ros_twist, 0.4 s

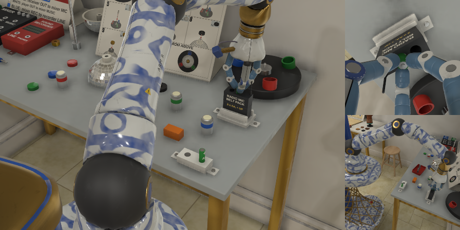R 641 -61 886, -2 9 -100, 96 29 1, 9, tips 0 -12 146, 12 7 146, -10 6 147. Base. Camera -333 -242 1507, 75 29 -59, 35 -94 -1

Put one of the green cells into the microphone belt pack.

twist: {linear: {x: 0.000, y: 0.000, z: 0.000}, angular: {x: 0.00, y: 0.00, z: 0.00}}
gripper: {position: 0.019}
thumb: {thumb_x: 0.000, thumb_y: -0.037, thumb_z: 0.011}
index: {index_x: 0.036, index_y: 0.022, index_z: 0.014}
middle: {middle_x: -0.037, middle_y: 0.023, middle_z: 0.014}
cmd_vel: {linear: {x: 0.000, y: 0.000}, angular: {z: 0.000}}
